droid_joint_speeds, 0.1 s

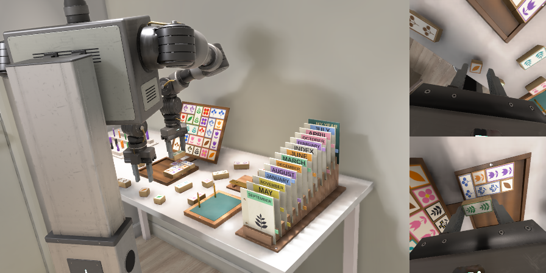R joints 77 6 -112 83 -66 -10 107, 483 -67 878, -1 0 -100, -87 49 0, 62. L joints 69 -9 -118 110 -73 -28 27, 262 -4 865, 0 -1 -100, -5 -100 1, 44. Torso joints 874. Base. Camera -890 -581 1452, 91 25 -33, 23 -97 -11

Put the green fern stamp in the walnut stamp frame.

[-0.05, -0.28, 0.02, -0.48, 0.00, 0.11, -0.11, 0.51, -0.07, -0.02, -0.04, -0.03, 0.00, -0.05, 0.03, 0.60, 0.000, 0.000, 0.000, 0.00]
